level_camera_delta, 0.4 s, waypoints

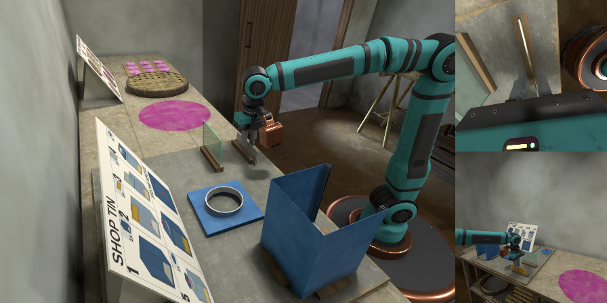R 96 490 812, -2 100 3, 90 0 43, 22. Camera 565, 3 55 84, 100 -5 0

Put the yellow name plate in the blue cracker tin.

R501501500500500500478
